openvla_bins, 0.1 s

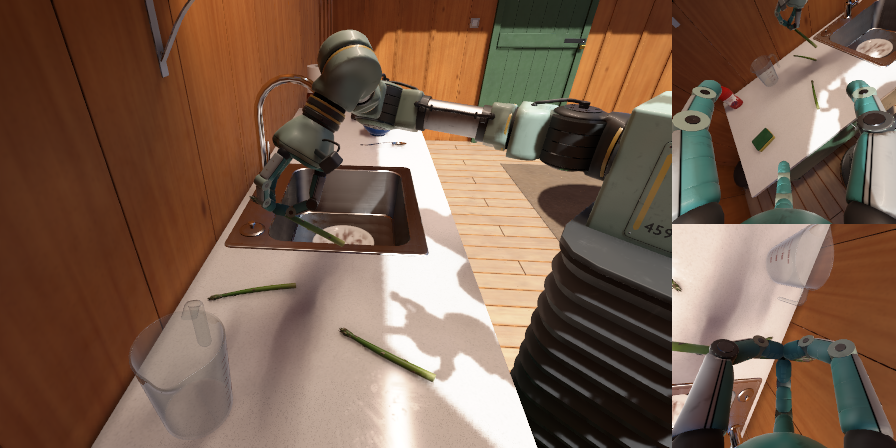R -101 -22 579, -50 84 20, -86 -50 -9, 5, tips 0 -8 133, 6 3 133, -14 8 133. L 313 32 288, -80 20 57, 37 -58 73, 142, tips 0 82 147, 71 -41 147, -71 -41 147. Camera 540, 0 -85 -52

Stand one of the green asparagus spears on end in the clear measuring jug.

117 129 113 124 120 134 0 128 128 128 127 128 127 128 128 128 128 128 128 128 128 128 255 128 128 128 128 128 128 128 128 128
